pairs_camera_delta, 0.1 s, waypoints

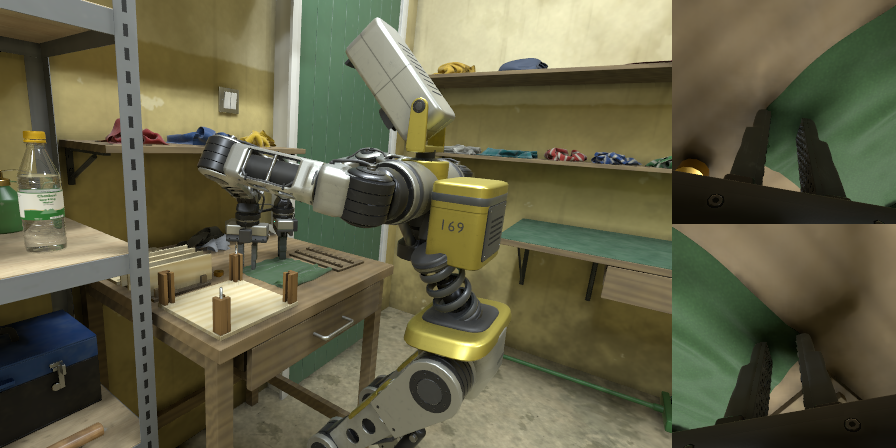R -172 96 1205, -6 97 22, -28 -23 93, 22. L -253 117 1090, -6 97 22, 100 5 5, 22. Base. Camera 1182, 6 -97 -22

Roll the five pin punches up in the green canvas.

R: position x=+0 y=+1 z=+0 | L: position x=+0 y=+1 z=+0 rotation rx=+0.0 ry=+0.5 rz=+0.0 grip=-1 | base forward=+0 left=+0 turn_left=+0.0
